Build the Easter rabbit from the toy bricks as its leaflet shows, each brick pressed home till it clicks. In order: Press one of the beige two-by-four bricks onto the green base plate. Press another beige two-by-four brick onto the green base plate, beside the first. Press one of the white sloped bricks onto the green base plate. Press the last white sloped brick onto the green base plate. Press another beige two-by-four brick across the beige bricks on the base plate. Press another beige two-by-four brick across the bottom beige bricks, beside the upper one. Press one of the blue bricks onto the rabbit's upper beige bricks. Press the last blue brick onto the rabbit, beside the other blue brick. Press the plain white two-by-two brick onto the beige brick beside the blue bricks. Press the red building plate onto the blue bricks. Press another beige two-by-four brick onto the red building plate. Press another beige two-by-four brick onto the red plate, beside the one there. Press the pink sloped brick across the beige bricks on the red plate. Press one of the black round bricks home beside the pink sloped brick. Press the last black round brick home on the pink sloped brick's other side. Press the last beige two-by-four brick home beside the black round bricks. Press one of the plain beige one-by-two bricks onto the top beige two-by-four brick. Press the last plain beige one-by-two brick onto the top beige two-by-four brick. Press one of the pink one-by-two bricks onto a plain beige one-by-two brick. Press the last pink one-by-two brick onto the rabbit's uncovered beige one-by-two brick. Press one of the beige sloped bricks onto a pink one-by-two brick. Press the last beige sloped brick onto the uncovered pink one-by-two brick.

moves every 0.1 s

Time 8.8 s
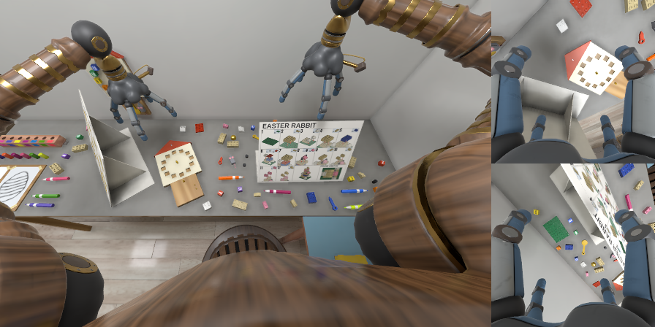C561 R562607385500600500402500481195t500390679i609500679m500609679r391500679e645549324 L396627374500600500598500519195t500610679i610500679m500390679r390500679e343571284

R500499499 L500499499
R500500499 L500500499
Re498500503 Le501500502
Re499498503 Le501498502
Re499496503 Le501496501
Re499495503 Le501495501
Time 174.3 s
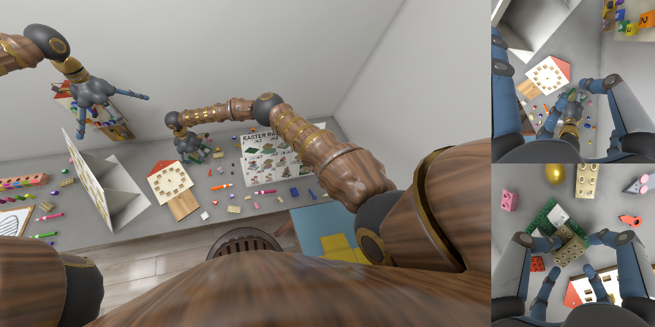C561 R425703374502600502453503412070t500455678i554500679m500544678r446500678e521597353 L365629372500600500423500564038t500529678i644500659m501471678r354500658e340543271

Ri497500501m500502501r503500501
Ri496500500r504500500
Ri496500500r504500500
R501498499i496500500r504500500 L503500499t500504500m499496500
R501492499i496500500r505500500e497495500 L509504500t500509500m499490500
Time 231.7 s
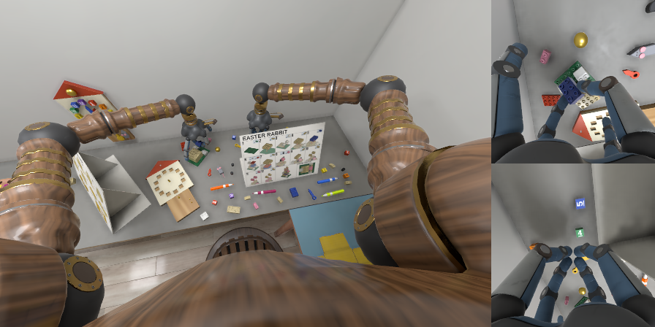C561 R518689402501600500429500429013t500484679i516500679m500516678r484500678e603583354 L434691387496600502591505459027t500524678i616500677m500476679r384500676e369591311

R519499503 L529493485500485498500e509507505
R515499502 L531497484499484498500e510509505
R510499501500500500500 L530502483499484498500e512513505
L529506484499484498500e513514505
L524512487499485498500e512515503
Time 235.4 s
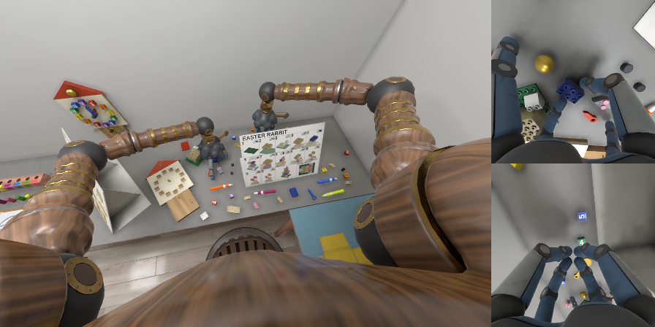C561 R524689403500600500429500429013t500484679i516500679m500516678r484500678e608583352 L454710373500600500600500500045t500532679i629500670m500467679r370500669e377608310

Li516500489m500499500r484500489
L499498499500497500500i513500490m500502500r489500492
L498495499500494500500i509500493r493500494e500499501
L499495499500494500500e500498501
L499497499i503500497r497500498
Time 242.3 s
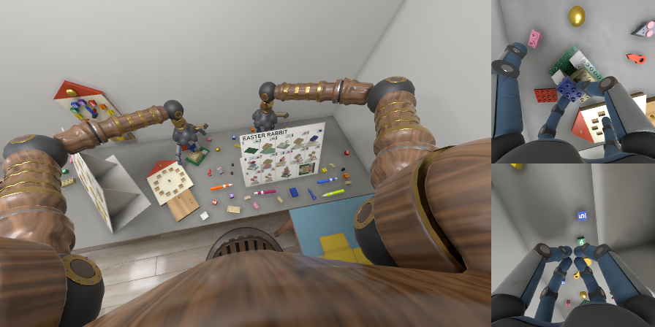C561 R524689403501600500429500429013t500484679i516500679m500516678r484500678e608583352 L423696383500600501589500455024t500522677i616500676m500478678r385500677e362594303

L500502499
L500502499
L499504499
L499506499
L499508499
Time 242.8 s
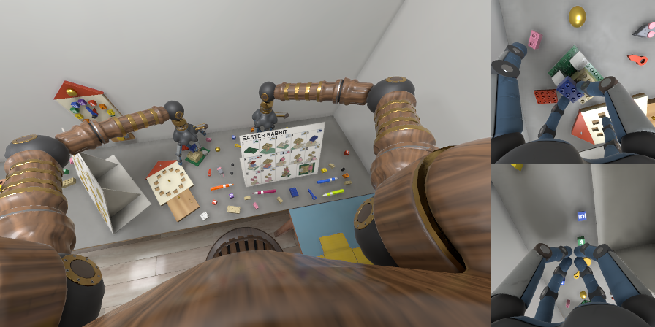C561 R524688404500600500429500429013t500484679i516500679m500516678r484500678e608583352 L423697383500600501589500455024t500522677i616500676m500478678r385500677e362594303

L499510499500501500500
L499511499
L499512498500500500500
hold
hold
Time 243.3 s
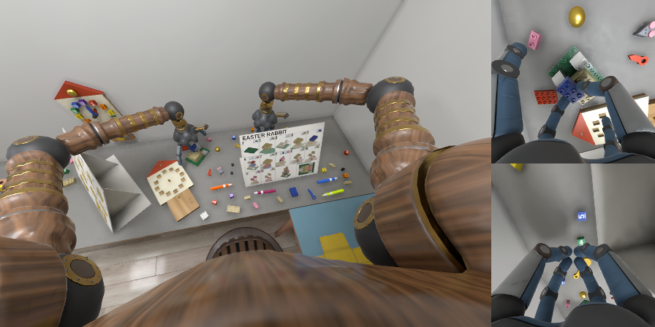C561 R524689404500600500429500429013t500484679i516500679m500516678r484500678e607583353 L423697384501600502589500454024t500522677i616500676m500478677r385500677e362595304

L499512499
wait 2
L499506498
L499500498
L499498499
L499496499
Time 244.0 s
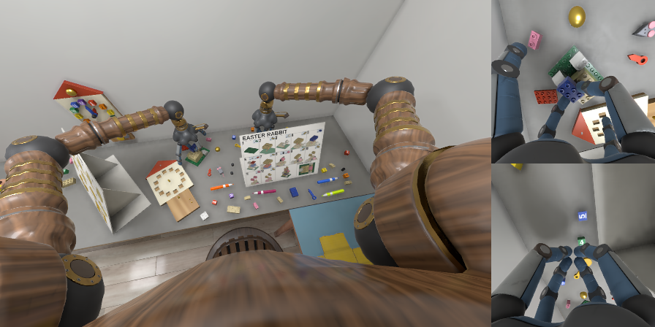C561 R524689404501600500429500429013t500484679i516500679m500516678r484500678e608583352 L423697383501600501589500454024t500522677i616500676m500478677r385500677e362595303

L499495498
hold
hold
L500500499e503498504
L500502499
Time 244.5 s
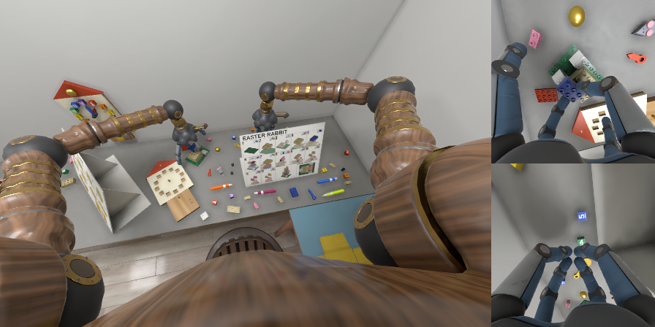C561 R524688403501600500429500429013t500484679i516500679m500516678r484500678e608583352 L423696383501600501589500454024t500522677i616500676m500478677r385500677e361594303

L500502499
L500502498
L500502499
L500504499
L500505499
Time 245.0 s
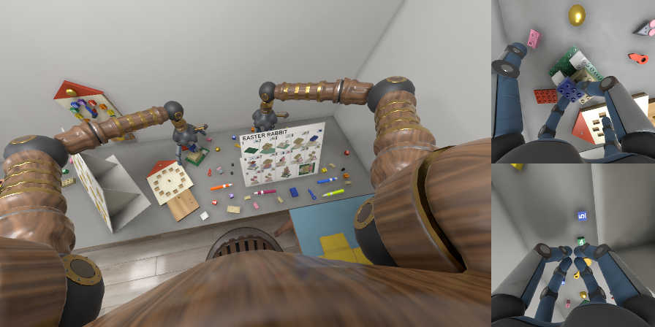C561 R524688403501600500429500429013t500484679i516500679m500516678r484500678e608583352 L423697383501600501589500454024t500522677i616500676m500478677r385500677e362594303

L500507499
L500509499
L500509499
L500508499
hold
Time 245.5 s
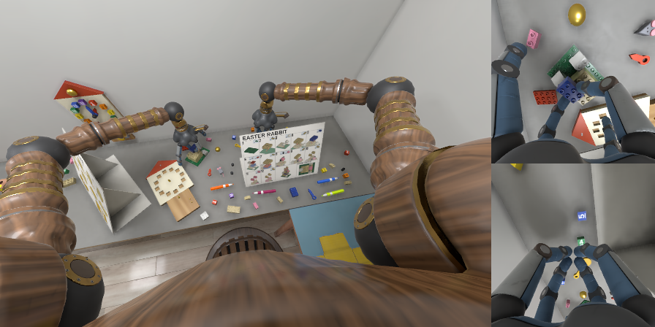C561 R524688404500600500429500429013t500484679i516500679m500516678r484500678e608583353 L423698383501600501589500454024t500522677i616500676m500478677r385500677e362595303

hold
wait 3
L500504499
L500500499t500481489m500530482
L500499499t500493497m500511495
Lt500501500m499500500
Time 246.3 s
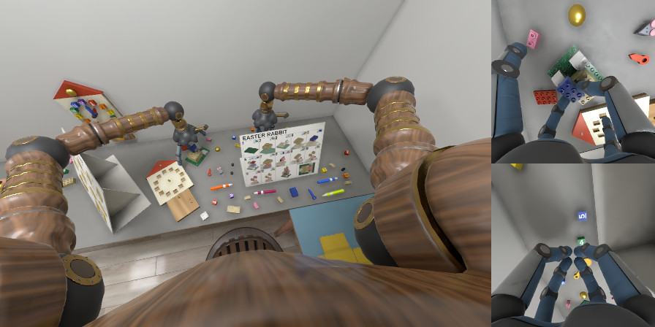C561 R524688403501600500429500429013t500484679i516500679m500516678r484500678e608583352 L423698383501600501589500454025t500522677i616500676m500477678r385500677e362595303

Lm500499500
Lt500501499m500499499
Lt500502499m500499499
Lt500502500i504500498m500497500r496500498
Lt500502500m500497500
Lt500501500i505500498r495500498
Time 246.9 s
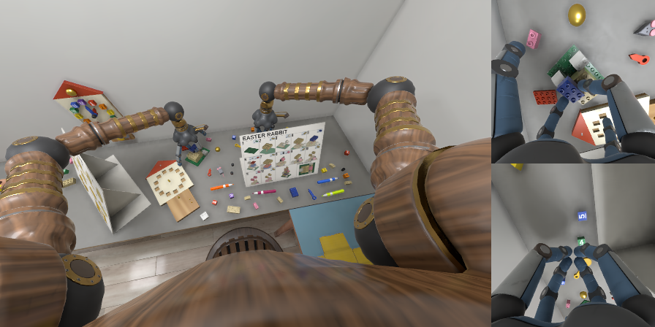C561 R524688403501600500429500429013t500484679i516500679m500516678r484500678e608583352 L423698383501600501589500454034t500526677i619500675m500473678r382500675e362595302

Lt500502501i513500493m500498501r487500493
Li516500491r484500491
Lt500502502i516500489m500498501r481500488
R500498499 L500498499t500502501i514500490r485500489
R501490497 L500493499i510500492r490500493
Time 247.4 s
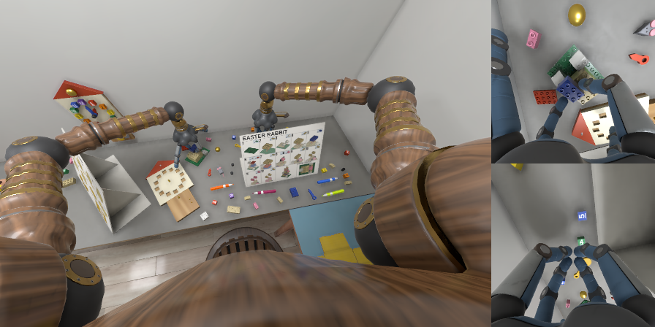C561 R524688403501600500429500429013t500484679i516500679m500516678r484500678e608583352 L423697383501600501589500454039t500529679i641500661m500471679r359500662e362595302

R502480495e503489500 L500486498i507500495r494500495e500492503
R503471492e506483500 L503480493r497500497e497489501
R503465490e507481499 L507479486e495490499
R504458489e509478498 L513485476500501500500r497500497e494494496
R504452489e510474497 L517491467r497500498e494498494
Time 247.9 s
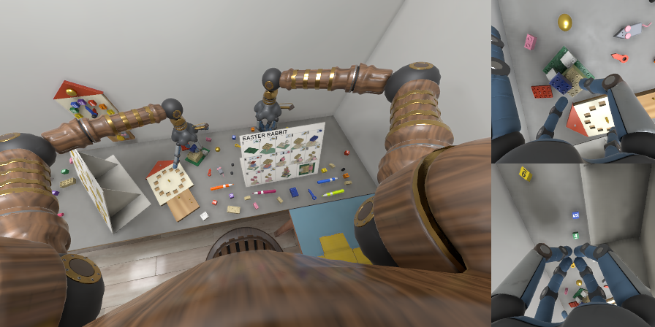C561 R526669399500600501429501429013t500484679i516500679m500516678r484500678e614572350 L427688375500600502589500454039t500529679i646500658m500470679r359500662e358590301

R505450488e509473496 L518496463499502500500e496503494
R505449487e509473495 L518499464r495500496e497503495
R506449485e509473494 L517501467499501500500
R509451482e512475491 L515501470
R514456476e517475486 L513500475499501500500r498500498
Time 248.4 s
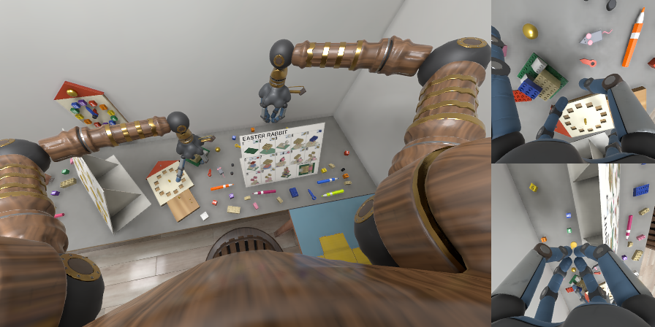C561 R530642391500600501429501429013t500484679i516500679m500516678r484500678e622556346 L436689357500600501588500452039t500529679i646500658m500470679r356500659e355591297

R519465470e521479482 L511501478
R524482464e527489477 L509500482
R528501460e529501475 L507500486
R529516460e529508474 L504500492
R529523462e528511473
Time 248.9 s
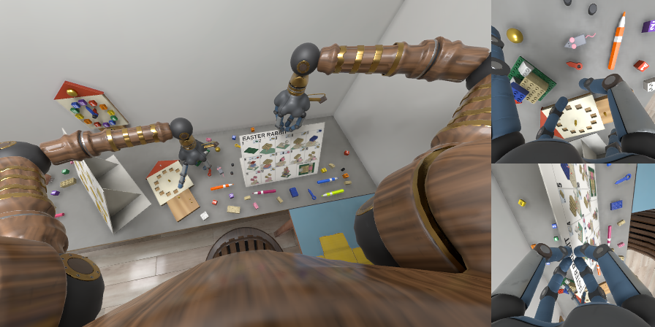C561 R543638373500600501429501429013t500484679i516500679m500516678r484500678e638551332 L440689351500600501587500451039t500529679i646500658m500470679r356500659e355592296

R528528464e525514474
R527529466e523514474
R527530468
R526532469
R524530472
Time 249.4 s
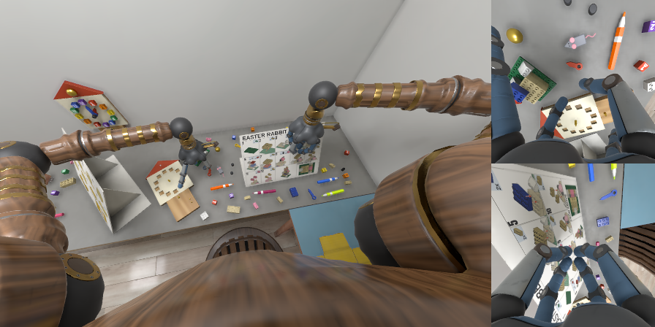C561 R560656354500600500430500429013t500484679i516500679m500516678r484500678e652559316 L440689351500600500587500451039t500529679i646500658m500470679r356500659e355592296

R522528475
R520526478
R517523481
R514520483e508506485
R511517486e505506489
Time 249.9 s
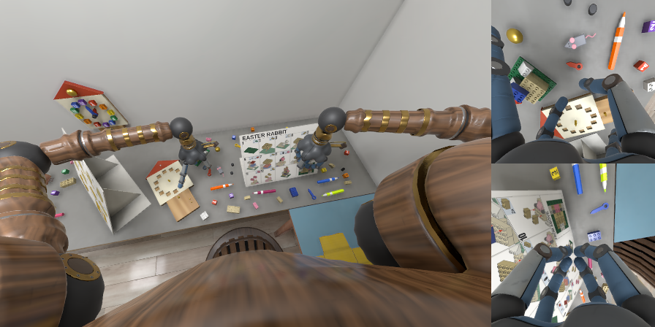C561 R570670343500600500430500429013t500484679i516500679m500516678r484500678e659566303 L440689351500600500587500451039t500529679i646500658m500470679r356500659e355592296

R508514490
R505512494
R501507497
hold
R499499499
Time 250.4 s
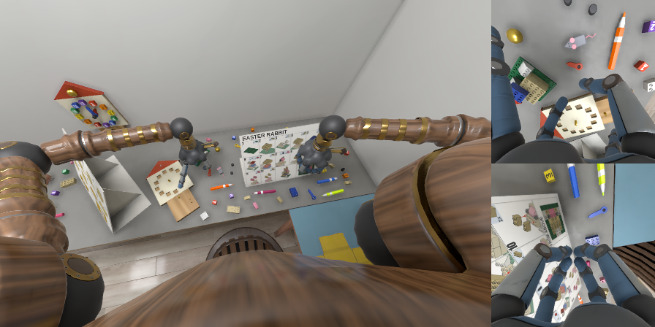C561 R572675342500600500429500429013t500484679i516500679m500516678r484500678e661569300 L440689351500600500587500451039t500529679i646500658m500470679r356500659e355592296

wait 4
R499499499
hold
hold
B498503498
B494511494
B487522488
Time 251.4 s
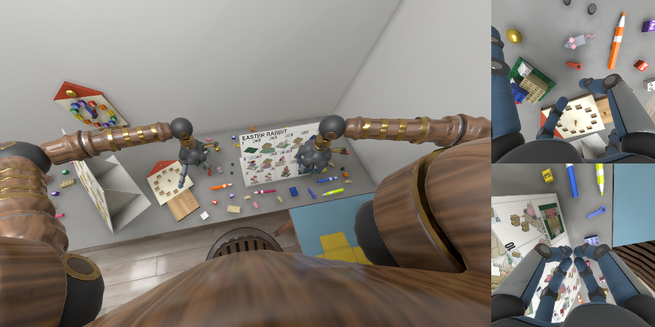C561 R571675341500600500429500429013t500484679i516500679m500516678r484500678e660569299 L439689350500600500587500451039t500529679i646500658m500470679r356500659e354592295

B481533482
B476542478
B472548474
B470552472
B471552472
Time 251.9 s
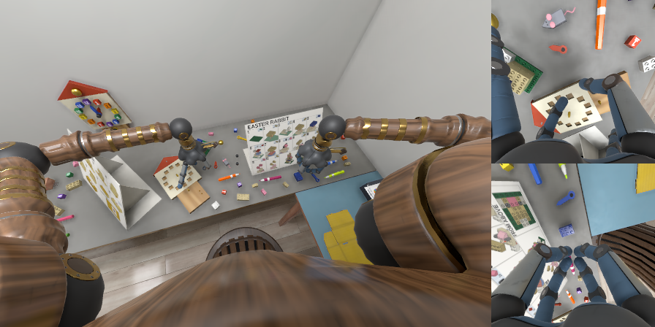C561 R572675341500600500430500429013t500484679i516500679m500516678r484500678e660569301 L440689351500600500587500451039t500529679i646500658m500470679r356500659e354592296

B472550473
B475545475
B479537479
B484528484
B490517490
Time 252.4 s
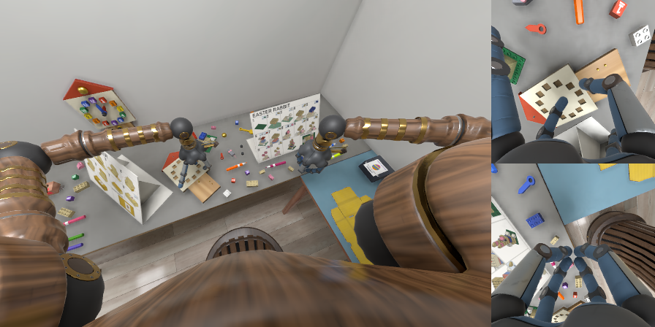C561 R572675342501600500429501429013t500484679i516500679m500516678r484500678e661569300 L440689352500600500587500451039t500529679i646500658m500470679r356500659e355592297

hold
hold
hold
hold
hold
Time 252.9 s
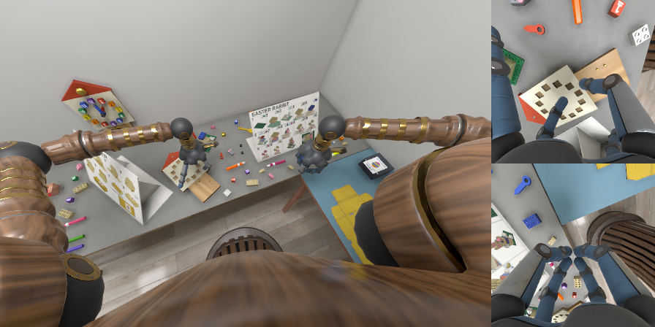C561 R572675342500600500429500429013t500484679i516500679m500516678r484500678e660569300 L440689351500600500587500451039t500529679i646500658m500470679r356500659e354592296

hold
hold
hold
hold
hold
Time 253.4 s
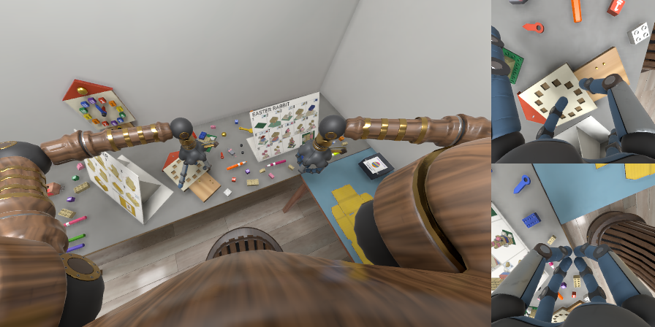C561 R572675342500600500429500429013t500484679i516500679m500516678r484500678e661569300 L440689351500600500587500451039t500529679i646500658m500470679r356500659e355592296

Rt500499501i502500501m500501501r498500501
Rt500484506i522500508m500516506r478500508
Rt500456510i561500510m500547510r433500509
Rt500429504i597500496m500570505r399500493
Rt500430495i602500474m500568497r400500474
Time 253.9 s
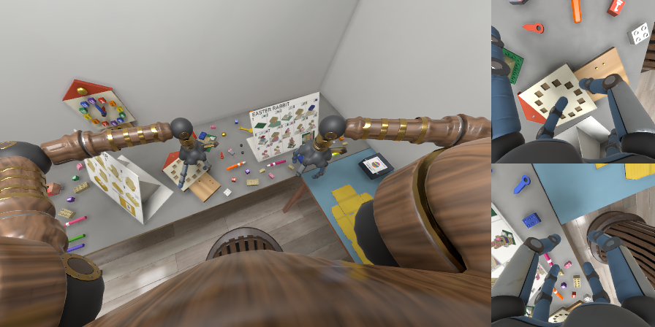C561 R572675342500600500429500429100t500439689i573500690m500558689r423500689e661569300 L440689351500600500587500451039t500529679i646500658m500470679r356500659e355592296

Rt500452491i571500470m500552490r433500470
Rt500475493r469500480
Ri514500489r487500490
hold
Rt500499499
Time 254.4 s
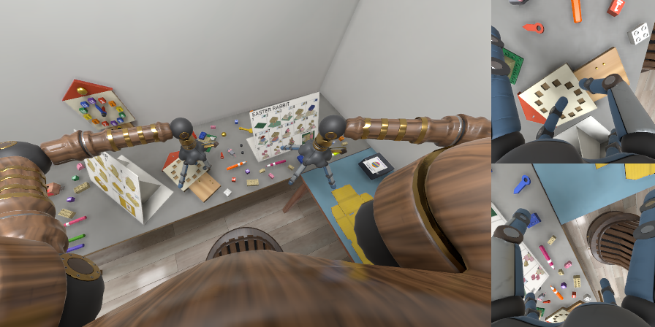C561 R572675342500600500429500429195t500389679i645500659m500609679r354500658e661569300 L440689351500600500587500451039t500529679i646500658m500470679r356500659e355592296

R501500502500503500500t500510500m500495500 L502499495500501500500
R503503509500508500500t500514500m500489500 L507499488500502500500
R504504512500512500500t500512500m500488500 L513500481500505500500
R504504511500516500500t500508499m500489499 L519500475500509500500e504501505
R503503510501518500500t500505500m500489500 L522500469500512500500e507500508
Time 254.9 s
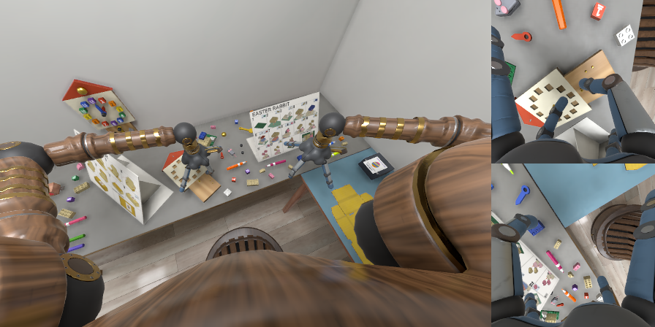C561 R574677346500600499418500443172t500404679i646500658m500596679r354500658e661573300 L446689343500600500583500444039t500529679i646500658m500470679r356500659e356593297

R503502509501518500500t500505500m500488500 L524499467500513500500e508502509
R503502509500518500500t500506500m500488500 L524499467500513500500e510503510
R503503509500518500500t500507500m500488500 L522500469500512500500e510503510
R503503509501517499500t500508500m500488500 L519500473499510500500e510503510
R503503509501517499500t500508500m500488500 L516500477499509500500e509503509
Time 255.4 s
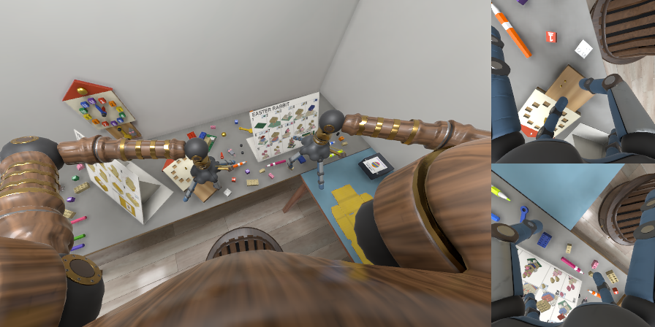C561 R576679352500600500403500475144t500414679i646500658m500577679r354500658e660579299 L459689327500600500568501427039t500529679i646500658m500470679r356500659e360594303

R503503509500518500500t500508500m500488500 L513499481500507500500e508504507
R503503509500518500500t500508500m500488500 L510500484500504500500e507504506
R503502509501518500500t500508500m500488500 L508500488
R503502509501518500500t500508500m500488500
R503503509500517500500t500509500m500488500 L500499498
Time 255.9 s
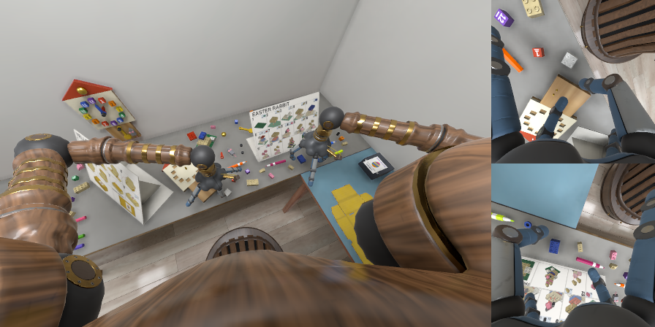C561 R578681358500600500401500510113t500427679i646500658m500559679r354500658e659585298 L464689320499600501562501422039t500529679i646500658m500470679r356500659e364596306

R502503508500517500500t500511500m500488500
R502502508501518500500t500512500m500488500
R503503509501518500500t500512500m500488500
R503503509500518500500t500513500m500489500
R503503509500518499500t500513500m500495500
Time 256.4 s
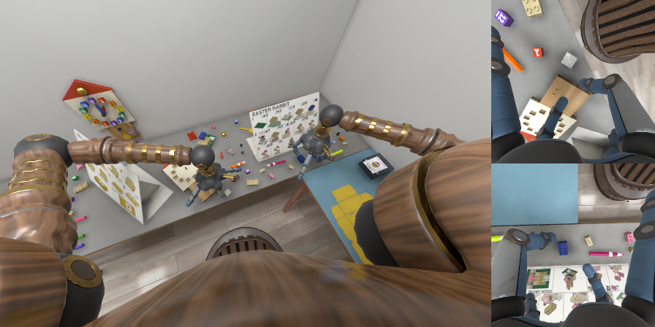C561 R579683363500600500409500541080t500444679i646500658m500543679r354500658e658591298 L464689320500600500562500422039t500529679i646500658m500470679r356500659e364596305

R503503509500517499500t500513500m500496500e496507505
R503503509501517500500t500512500e496507503
R503503509501518500500t500500499i499500500m500496499r501500501
R503503508500518500500t500502500i500500499m500499500r500500499
R503503508500518500500t500503499i500500499m500498499r501500500
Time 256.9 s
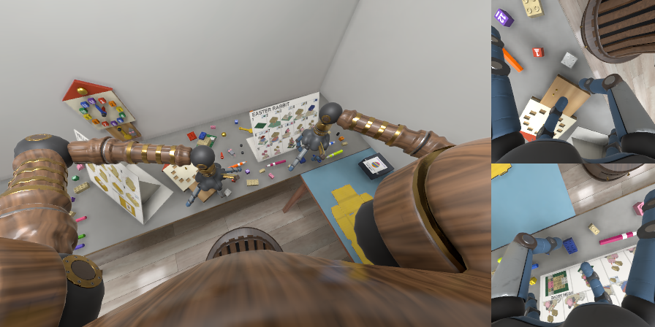C561 R581685369500600500431500572060t500457679i644500659m500537679r355500658e656597298 L464689320500600500562500422039t500529679i646500658m500470679r356500659e364596305

R503504509501517500500i500500501r501500500
R503505510501517500500t500501500i501500499m500501500r497500497
R503507511500516500500i500500501m500499500
R503510510500512500500i499500501r495500496
R502513505i498500502m500499500r497500497
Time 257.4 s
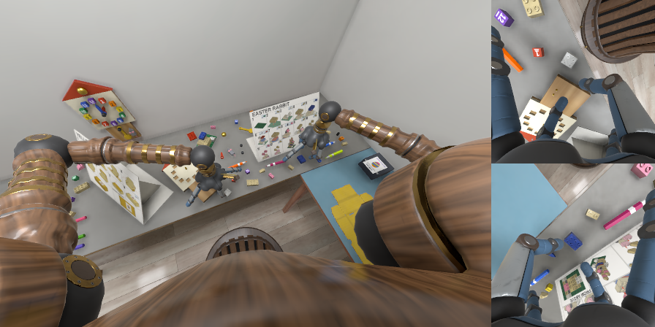C561 R583690375499600499456500590055t500461679i645500658m500536678r359500662e653603299 L464689320500600500562500422039t500529679i646500658m500470679r356500659e364596305

R500511501t500502500i501500499m500501501r495500496e497503504
R499505499r495500496
Rr495500496
Rm500501500
hold
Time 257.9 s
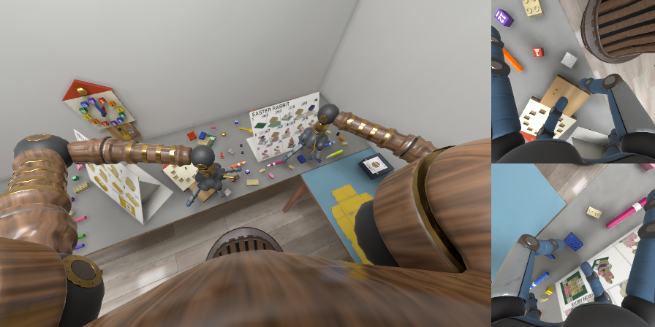C561 R584693376500600500457500590055t500463679i646500657m500537679r355500659e653604299 L464689320500600500562500422039t500529679i646500658m500470679r356500659e364596305

Rr499500499
hold
L499500499
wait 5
R499507499
R498515499
R498520500500500499500
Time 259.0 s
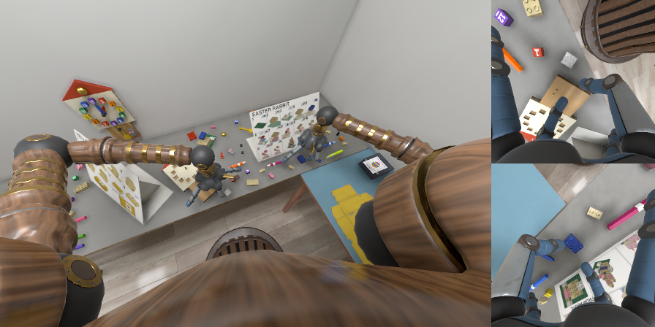C561 R583695376499600500456500590055t500463679i646500657m500537679r355500659e652606299 L464689320500600500562500422039t500529679i646500658m500470679r356500659e364596305

R499522500
R499521499
R499518499 L499500498
R500514498
R499510498
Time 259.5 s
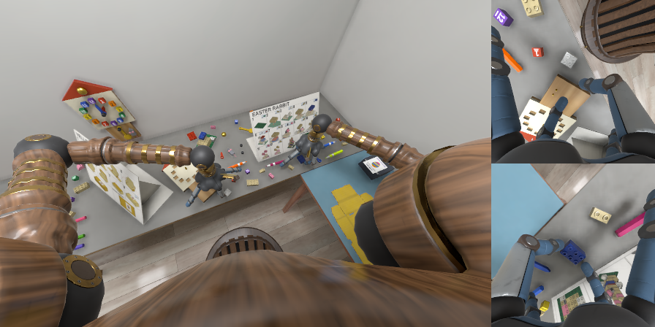C561 R583707376500600499456501590055t500463679i646500657m500537679r355500659e649611299 L464689320500600500562500422039t500529679i646500658m500470679r356500659e364596305

hold
R500500500
R500499499t500503500m500497500
Rt500508500m500491500
R499499499t500503499i499500501m500495498r499500499
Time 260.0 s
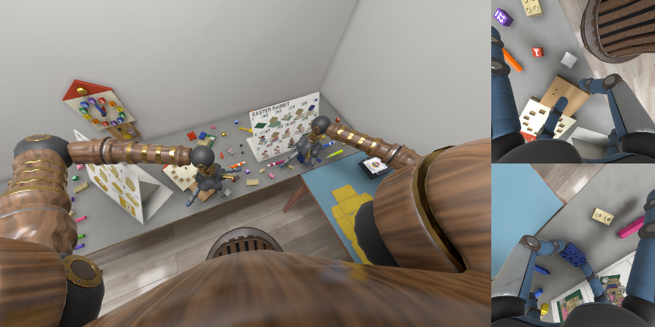C561 R583709376500600500456500590049t500466679i646500657m500534679r355500659e649612299 L464689320500600500562500422039t500529679i646500658m500470679r356500659e364596305

Rt500512495i495500504m500482492r501500501
Rt500521489i493500506m500469483r505500504
Rt500528484i492500506m500462477r508500506
Ri492500506r509500507
R499500499t500527485i492500506r508500506
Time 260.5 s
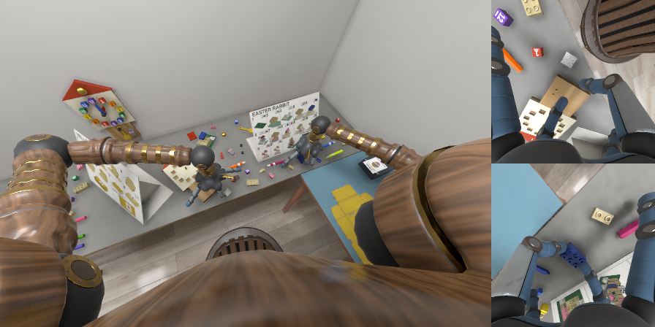C561 R583709376500600500456500590041t500470677i637500664m500530677r363500665e649612299 L464689320500600500562500422039t500529679i646500658m500470679r356500659e364596305

R499501499i492500505r508500505
R500501499i492500505r508500505
Ri492500505r508500505
Ri492500505r508500505
Ri491500505
